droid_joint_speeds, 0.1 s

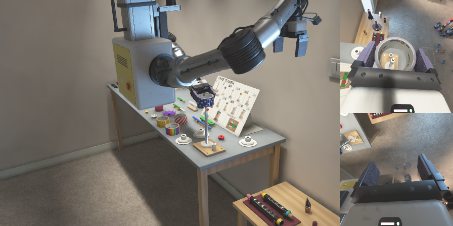R joints 162 71 -136 103 114 -110 27, 387 -473 608, 0 0 -100, 0 -100 0, 94. L joints 96 44 -129 133 133 2 117, 340 36 303, -1 -89 -45, -100 1 0, 89. Torso joints 495. Base. Camera -429 -1286 834, 36 85 -37, 91 -41 -7

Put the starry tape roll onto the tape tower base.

[0.00, 0.00, 0.00, 0.00, 0.00, 0.00, 0.00, 0.00, 0.09, -0.09, -0.12, 0.03, 0.06, 0.18, -0.03, 0.11, 0.000, 0.000, 0.000, 0.00]
